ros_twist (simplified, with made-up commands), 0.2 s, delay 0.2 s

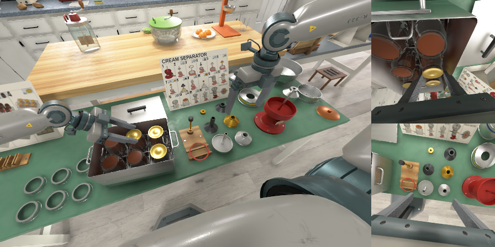R 421 -363 260, 0 0 -100, 0 -100 0, 128. L 516 84 144, 0 -66 -75, 100 0 0, 66. Base. Camera 125 -24 654, 58 -19 -79, -32 -95 0

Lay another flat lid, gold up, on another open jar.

right_twist: {linear: {x: 0.000, y: 0.000, z: 0.000}, angular: {x: 0.00, y: 0.00, z: 0.00}}
right_gripper: {position: 0.128}
left_twist: {linear: {x: 0.000, y: 0.001, z: 0.008}, angular: {x: 0.00, y: 0.00, z: 0.00}}
left_gripper: {position: 0.081}
cmd_vel: {linear: {x: 0.000, y: 0.000}, angular: {z: 0.00}}
